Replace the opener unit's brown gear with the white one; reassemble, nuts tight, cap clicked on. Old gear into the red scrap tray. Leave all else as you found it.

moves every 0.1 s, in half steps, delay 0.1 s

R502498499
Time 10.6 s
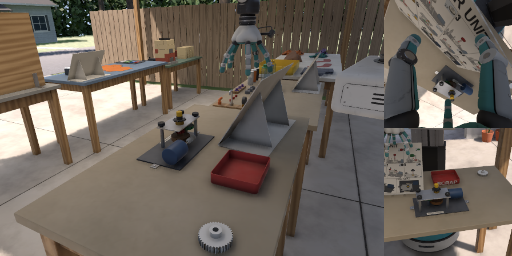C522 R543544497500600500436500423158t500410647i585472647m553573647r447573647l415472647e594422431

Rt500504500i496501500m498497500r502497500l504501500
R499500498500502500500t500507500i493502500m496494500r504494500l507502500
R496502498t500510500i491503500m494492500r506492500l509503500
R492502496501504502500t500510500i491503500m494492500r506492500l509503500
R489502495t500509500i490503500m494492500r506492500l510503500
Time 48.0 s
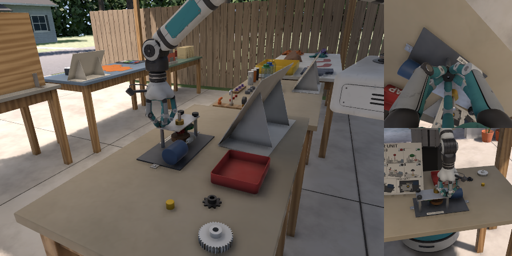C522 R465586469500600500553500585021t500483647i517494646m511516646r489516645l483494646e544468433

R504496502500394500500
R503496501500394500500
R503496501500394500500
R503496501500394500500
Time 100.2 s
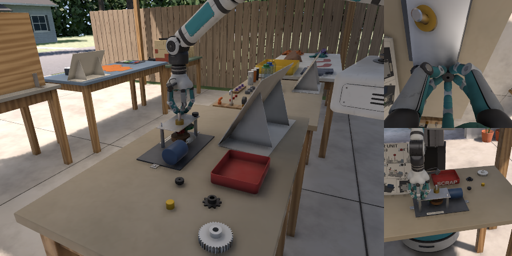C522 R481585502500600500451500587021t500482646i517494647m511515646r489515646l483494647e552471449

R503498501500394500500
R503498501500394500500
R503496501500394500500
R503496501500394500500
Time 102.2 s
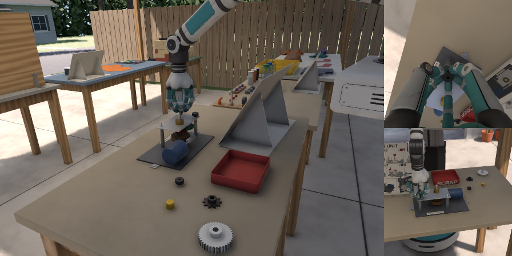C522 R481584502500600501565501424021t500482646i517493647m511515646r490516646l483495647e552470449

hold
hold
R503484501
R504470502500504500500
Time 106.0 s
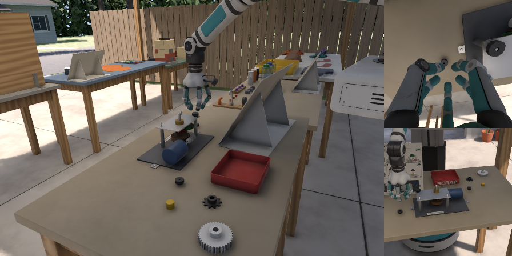C522 R496583516499600500401499515035t500474646i525492646m515521646r485521646l475492646e560467456

R500462415499558498500
R500480415500558500500
R501494427498558501500
R502504443497556499500
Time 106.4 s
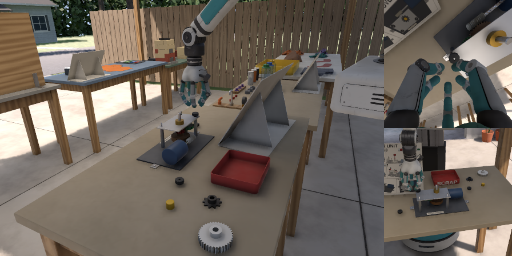C522 R496578499500600501417499555035t500474646i525492646m515521646r485521646l475492646e560455447

R503522469497550499500
R502536489500546500500t500501500i499500500m499499500r501499500l501500500
R503536498500540500500t500504500i496501500m497496500r503496500l504501500
R503524501500532500500
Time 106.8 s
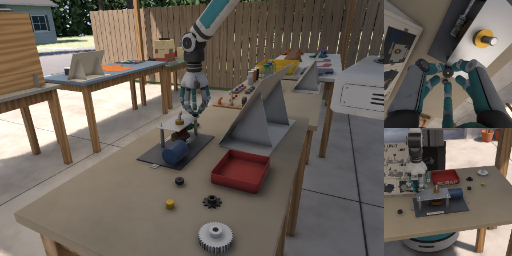C522 R495584495500600500440500580033t500476646i524492646m514520647r486520646l476492646e558457446

R503510501500518500500t500504500i496502500m497496500r503496500l504501500
Rt500504500i496502500m497496500r503496500l504501500
Rt500504500i496502500m497496500r503496500l504501500
Rt500500501i496501500m500499500r501500500l504501500
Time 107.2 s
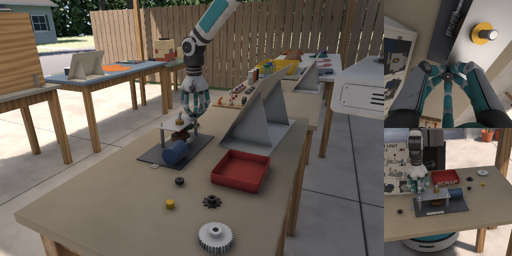C522 R495586495500600500447500585024t500480647i519494647m512516647r488516647l480494647e557458446

Rt500499500i500499500m500500499r500500499l502501500
Rt500505497i494502497m495493496r505493496l506502497
Rt500511494i487504493m490487492r509487492l512504493
Rt500514493i482506489m488483489r512483489l518506489
R503498501498478501500r512485490
R503496501500436500500i484505490
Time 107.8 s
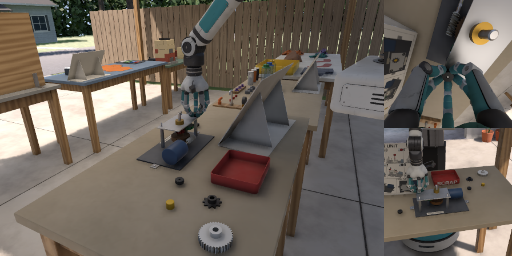C522 R495586495500600500445500584021t500481646i517494646m511515646r489514646l482494646e557458447

R503496501500406500500t500512494
R503496501500396500500l516505491
R503496501500394500500
R503496501500394500500
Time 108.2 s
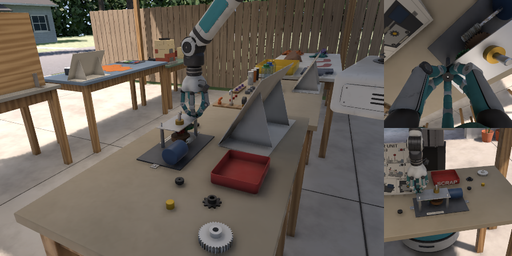C522 R495586495500600500405500532021t500481646i518495646m511515646r489514646l482494646e557458446

R503498501500394500500
R503498501500394500500
R504496499500394500500
R503496501498394501500
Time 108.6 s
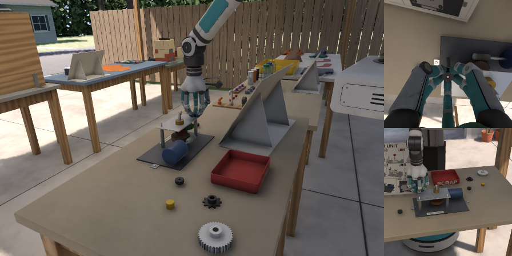C522 R495586495500600500410500456021t500481646i518494646m511515646r489514646l482494646e557458446

R503496501500396500500
R503496501501396502500
R503496501500394500500i484504491m488485489r513486489
R503496501500394500500
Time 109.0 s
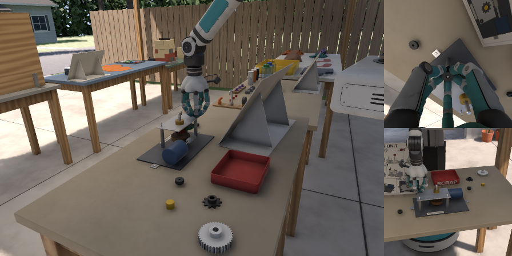C522 R495586495500600500466500406021t500481646i518495646m511515646r489514646l482494646e558458447

R503498501500394500500t500511494i486503492m490487491r511488491l513505492
R503496501500394500500t500504498i494501497m496494497r505495497l506502497
R503496501500396500500t500499500i500501500m500500501r499500500l500499500
R503498501501426502500i501500500m500501500
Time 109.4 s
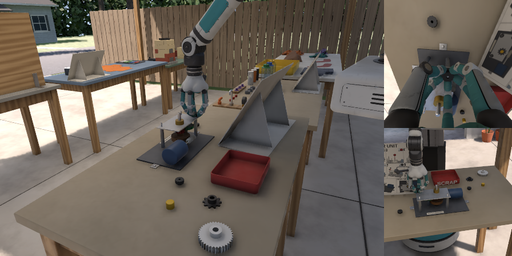C522 R496586495500600500542500409022t500480646i518494646m511515647r489515647l482494646e557458446

R503498501501466502500t500499500r500501500l499500500
Ri500499500m501500499r500501500
Rt500498499i502499499m502501499r500502499l498500499
Rt500497499i503498499m503502499r499503499l497499499
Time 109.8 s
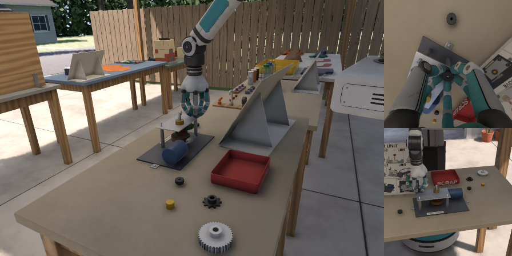C522 R495586495500600500563500422026t500479646i520494646m512517647r487516647l481493646e558457446

Rt500497500r499503499l497499500
R503498501500506500500r499502500
R503498501500540500500i501499501m501502501r499502501l498500501
R503498501498580501500i501500501
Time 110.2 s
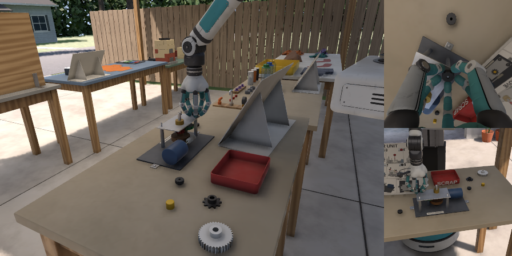C522 R495586495500600500559500419031t500476646i522493645m514519646r486519646l478492646e558457446

R504498499498600501500i501500501
R504498499500604500500
R502498499500606500500t500499500
R502498499500606500500
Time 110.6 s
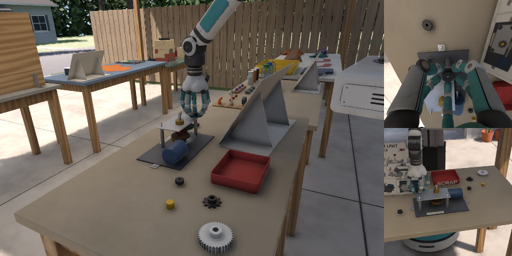C522 R496586495500600500491500400033t500476646i524493646m515520647r485520647l477493646e558457446

R503498501500606500500
R503498501500606500500
R503498501500606500500
R503498501498606501500
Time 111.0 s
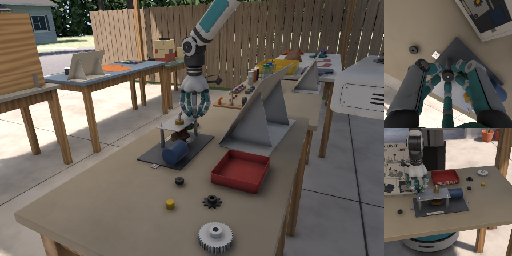C522 R496586495500600500423500436034t500475646i524493646m514520647r485520647l477493646e558457446

R503498501498606501500
R503498501500606500500
R503498501500606500500
R502498499500606500500
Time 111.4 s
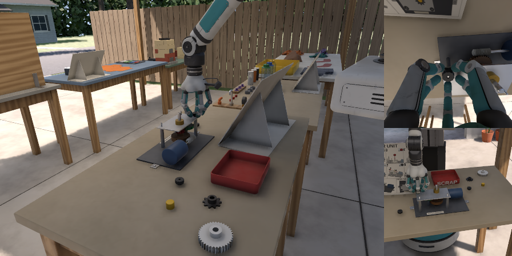C522 R495586495500600500400500508034t500475646i524493646m514520647r485520647l477493646e558458446

R503498501500606500500
R503498501500606500500
R504498499500606500500
R504498499498606501500
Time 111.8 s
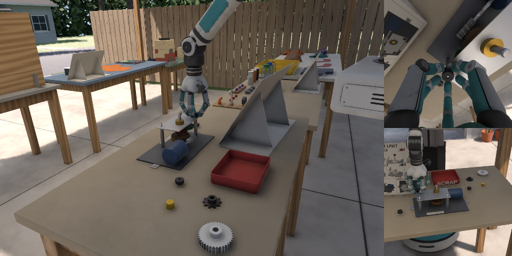C522 R495586495500600500435500576034t500475646i524493646m514520647r485520647l477493646e557458446

R503498501498606501500
R503498501500606500500
R502498499500604500500
R502498499501604502500
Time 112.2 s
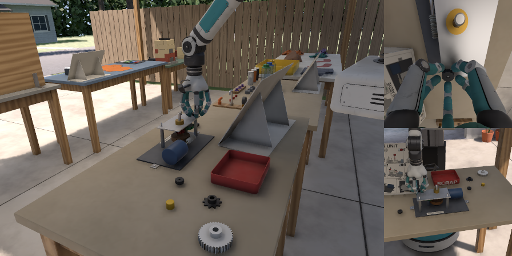C522 R496586495500600500507500600034t500475646i524493646m514520647r485520647l477493646e557458447

R503496501500606500500
R503496501500606500500
R503498501500606500500
R503498501500606500500
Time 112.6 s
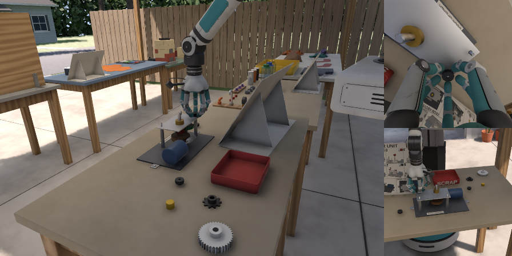C522 R495586495500600500575500566034t500475646i524493646m514520647r485520647l477493646e558458447

R503498501500606500500
R503498501500606500500t500502500i498501500m498497500r502497500l502501500
R504498499500606500500t500504500i495501500m497495500r503496500l504501500
R504498499500598500500m496495499r504495499l505501500
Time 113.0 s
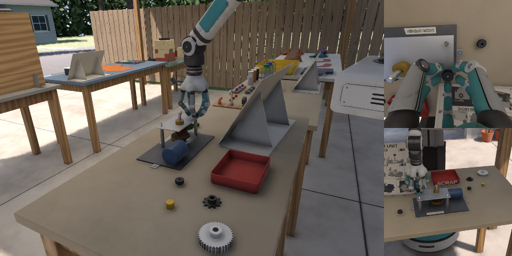C522 R495586495500600500600500494031t500476646i523493647m514519647r486519647l478493647e558458447

R503498501500562500500t500504500i495501500m496495499r504495499l505501500
R502498499500524500500t500504501i495502500m496495500r503496500l505502500
Rt500499500i495502500m499500500r500499500l500500499
Rt500504498i494502496m495494496r504494496l507502496
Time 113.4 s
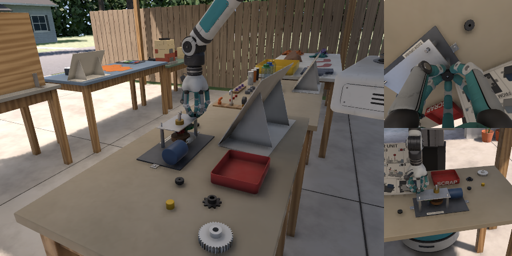C522 R496586495500600500590500457024t500479647i519494648m512515648r489516648l481494648e558457447

R503500501501492502500t500509495i487504492m491489491r508488492l514504492
R503498501501456502500t500511494i485505490m490487490r510485490l517505491
R500498500500418500500t500508496i488504493m492490493r507488493l513504493
R500498500500398500500r508489493l513505493
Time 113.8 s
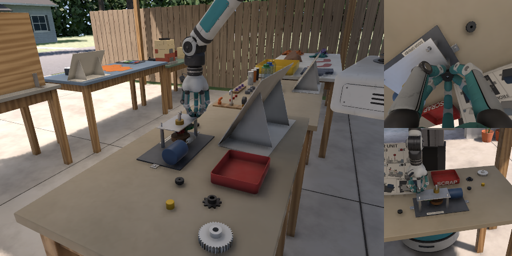C522 R496586495500600500597500478021t500480646i518495646m510514646r490515646l482493646e558458447

R502496499500394500500t500509495i486503492m492487492r509487491l514506492
R502496499500394500500t500510495i484503491m491485491r510486490l516507491
R502496499500394500500t500511494i483503490m490485490r511485489l517508490
R502496499500394500500
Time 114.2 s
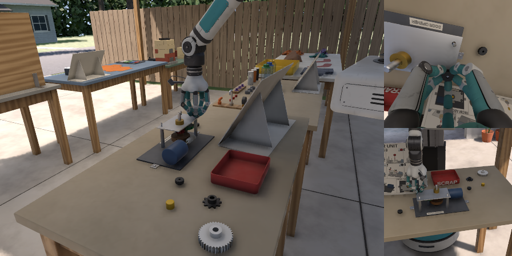C522 R496586495500600500585500552021t500480646i518495646m510514646r490515646l482493646e558458447

R502496499500394500500r510485490
R502496499498394501500
R503496498498394501500
R503496498500394500500
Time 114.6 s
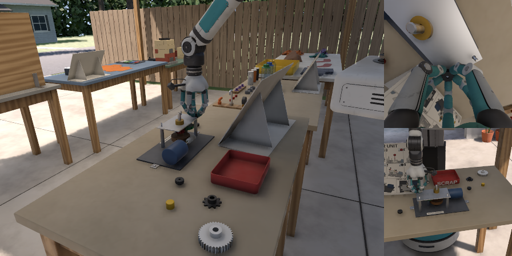C522 R495586495500600500524500597021t500481646i517495646m510514646r490515646l482494646e558458447

R503496498500394500500
R504496499500394500500
R504496499500394500500
R504496499500394500500
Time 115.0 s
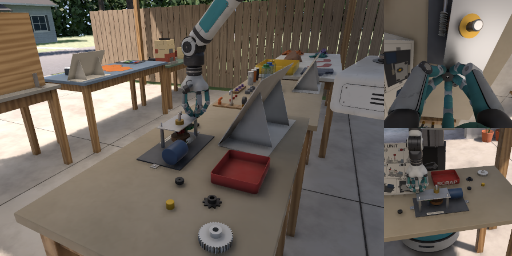C522 R495586495500600500449500586021t500481646i518495646m510514646r490515646l482494646e557457446

R504496499500394500500
R504496499500394500500i483502490m491484489l516508490
R504496499500394500500
R504496499500394500500
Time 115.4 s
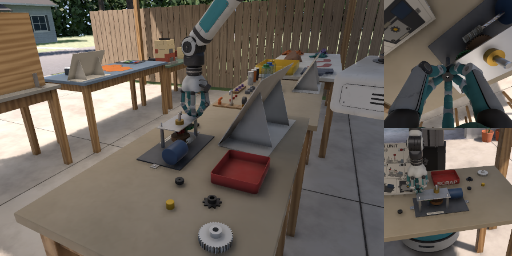C522 R495586495500600500403500525021t500481646i517495646m510514646r490515646l482494646e558457446

R506496501500394500500
R506496501500394500500
R504496502500394500500
R504496502500394500500
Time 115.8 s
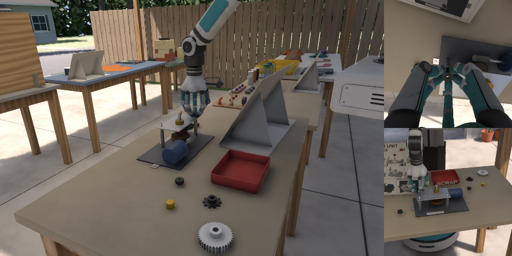C522 R495586495500600500413500450021t500480646i517494646m511514646r490515646l482494646e558457446

R504496502500394500500m489486489
R504496502500394500500
R504496502500394500500
R504496502500394500500
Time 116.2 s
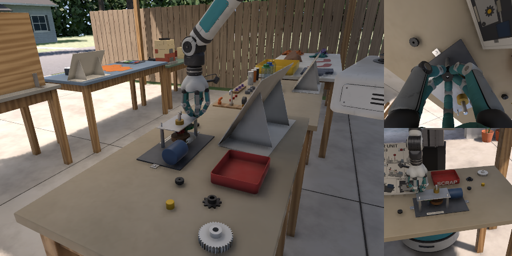C522 R496586495500600500474500404021t500480646i517494646m510514646r490515646l482494646e558457447

R501496502501394502500t500506497i490502495m494492495r505491495l509504495
R501496502501394502500t500501500i499500500m499499500r501499500l501500500
R501496502500404500500t500499500i500499500m501500500r500501500l499500500
R501498502500440500500i500499500
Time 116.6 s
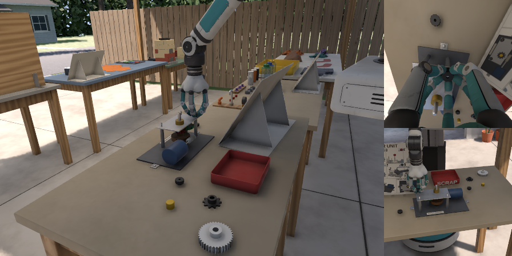C522 R496585495500600500548500413023t500480646i518495647m511515647r489516647l481494647e558458447

R503498501t500499499i500499499m500500499r500500499l499500499
Ri501499499m500500499r500500499
R503498501t500497500i502498499m502502499r498502499l497499500
Ri503498499
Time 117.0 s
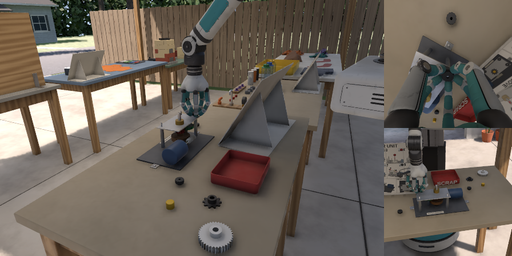C522 R496585495500600500563500422026t500478645i520494646m512517646r489517647l480494646e558457447

R503498501500520500500t500499500i502499500
R503498501500560500500m502502500r498502500
R503498501500592500500t500499501i501500501m501502501l499500500
R504498499500604500500i501500501m501502501
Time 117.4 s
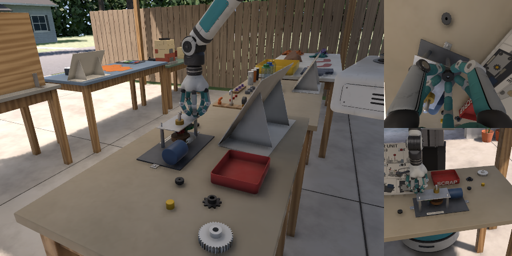C522 R495585495500600500538500408031t500477646i522492646m514519646r487519646l477493646e558457447

R503498498500606500500i501500501r499500501
R502498499500606500500
R503498501500606500500
R503498501500606500500
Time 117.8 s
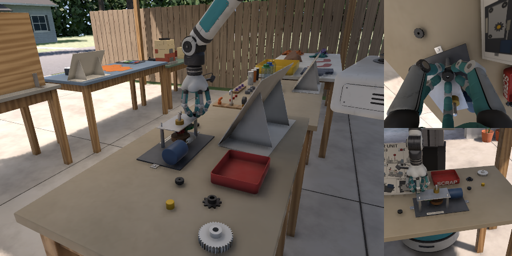C522 R495585495500600500462500407033t500475647i523492647m514520647r485520647l477493646e558457446

R503498501500606500500
R503498501500606500500
R503498501500606500500
R503498501500606500500
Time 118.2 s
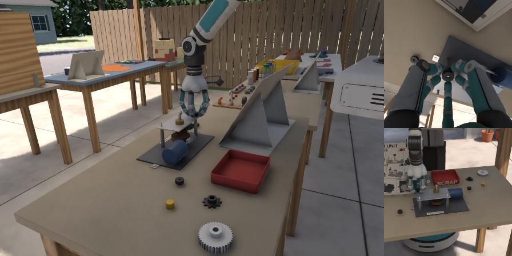C522 R496586495500600500408500461033t500475647i523492647m514520647r485520647l477493646e558457446

R502498499500606500500
R502498499500606500500
R503498501500606500500
R503498501499606503500
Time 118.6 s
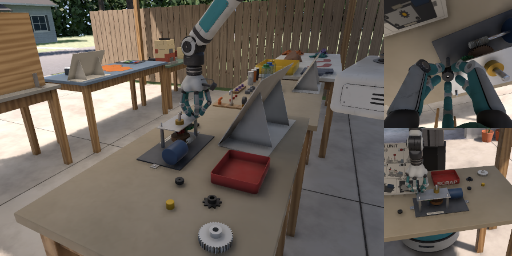C522 R495586495501600500407500537033t500475647i523492647m514520647r485520647l477493646e557458446

R504498499499606503500
R504498499500606500500
R503498501500606500500
R503498501500606500500
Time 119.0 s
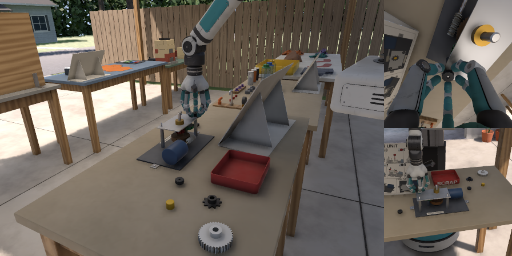C522 R496586495500600500460500592033t500475647i523492647m514520647r485520647l477493646e558457446

R503498501500606500500
R503498501500606500500
R503498501500606500500
R503498501500606500500
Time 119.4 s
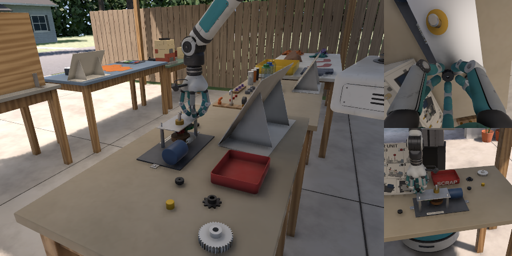C522 R496586495500600500536500593033t500475647i523492647m514520647r485520647l477493646e557458446

R503498501501604502500
R502498499501604502500
R503496498498606501500
R503496501498606501500t500501500i499501500m500499500r501499500l501500500
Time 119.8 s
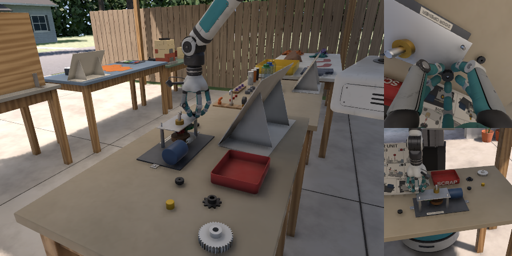C522 R495586495500600500591500542033t500475647i523492647m514520647r485520647l477493646e558457446

R504498502500606500500t500505500i495502500m497496500r503496500l504501500
R503498501500606500500t500505500r503495500
R502498499500582500500t500505500i494502500m497496500r503495500l504501500
R502498499500542500500t500505500i494502500m497496500r504495500l505501500
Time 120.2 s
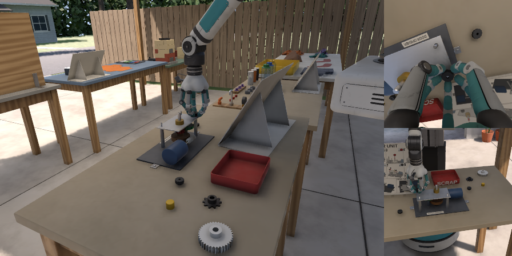C522 R495585495500600500594500467026t500480647i520494647m512517647r488517647l480494647e558457447

Rt500501500i499500500m497496500r501499499l505501500
Rt500503498i495502497m498497498r503495497l503501498
Rt500508495i488504493m493491494r507489493l509503494
R503500501500476500500t500513493i482506490m489486490r510484490l515505491
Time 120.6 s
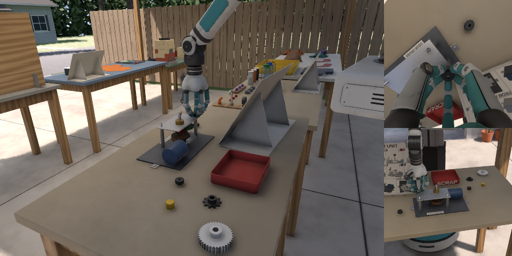C522 R495585495500600500590500457023t500480647i519494647m512515647r489516647l482494647e558458447

R503498501500434500500t500514493i480506489m488485489r511482489l517506490
R503496501500404500500
R503496501501396502500m491485490r512484489
R502496499501394502500i481504489l516508490
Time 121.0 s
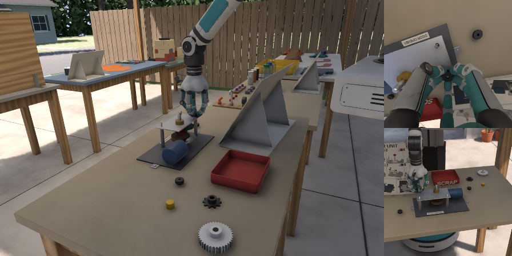C522 R495586495500600500600500506021t500482647i517496647m510515646r489515647l482493646e558457447

R504496499500394500500
R503498501500394500500
R503498501500394500500
R504496499500394500500
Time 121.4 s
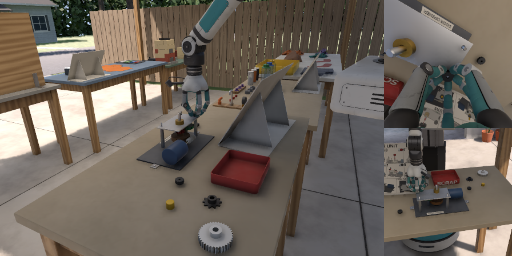C522 R495586495500600500567500575021t500482647i517495647m510515646r489515647l482494646e558457446

R504496499500394500500
R503498501500394500500
R503496501500394500500
R503496501500394500500
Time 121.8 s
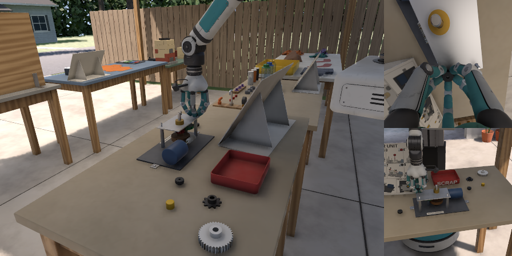C522 R495586495500600500495500600021t500482647i517495647m510515646r489515647l482494646e558457446

R503498501500394500500
R503496501500394500500i481503489m491485490
R503496501500394500500
R503498501500394500500
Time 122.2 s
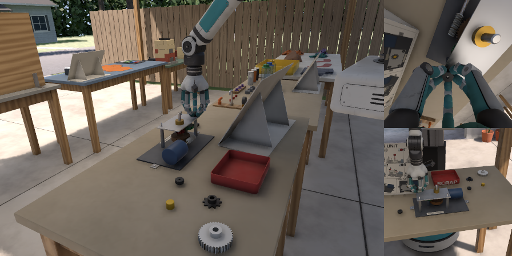C522 R495585495500600500426500568021t500482647i517495647m510515646r489515647l482494646e558457446

R503496501500394500500
R503496501500394500500
R503498501500394500500
R503496501500394500500
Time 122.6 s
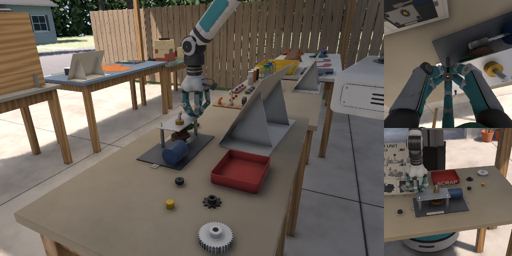C522 R495585495500600500400500496021t500482647i517495647m511515646r490515647l482494646e558457446

R503496501500394500500
R503498501501394502500
R503496501501394502500m491485490r510483489l516508491
R503496501500394500500
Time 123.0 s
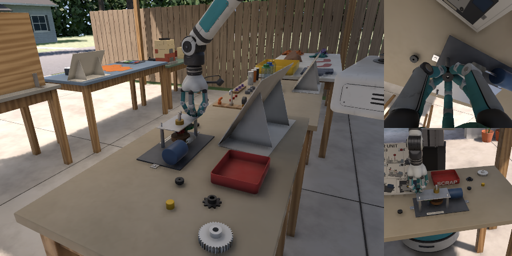C522 R496585495500600500432500427021t500482647i517495647m511515646r490516647l482494646e558457446

R503498501500394500500
R503498501500394500500
R503496501500394500500t500511494i484502491m492487492r508486491l513507492
R503496501500394500500t500504498i494501497m497495497r503494497l505503497
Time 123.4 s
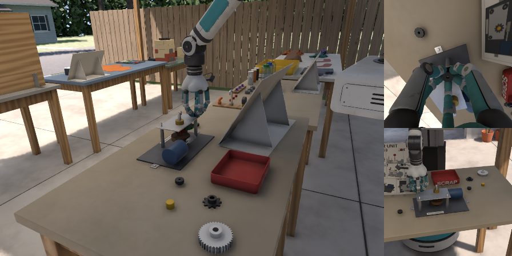C522 R496585495500600500503500400021t500482647i517495647m511514646r489515647l482494646e558457446

R503498501500394500500t500499500i501500500m500501500r500501500l500499500
R503498501501420502500
R503498501501462502500t500499500m501500500r500501500l499500500
Ri500499500
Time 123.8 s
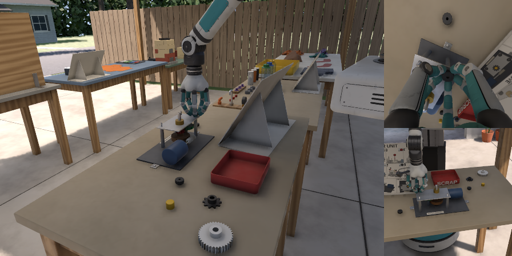C522 R496585495500600500562500422025t500480647i519495647m511517647r488517648l481493647e558457446

Rt500497499i502498499m502501499r499502499l497500499
Rt500495499i506497499m504504499r497504499l494499499
R502498499500504500500t500496500i505498499l495499500
R502498499500536500500i503499500m502503500r498502500l497499501
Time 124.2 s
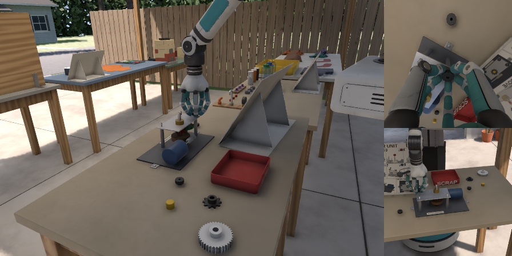C522 R495585495500600500563500422031t500476646i522493646m514518646r487519647l477493646e558457446

R503498501498576501500
R504498499498600501500l501500500
R504498499500606500500
R503498501500606500500
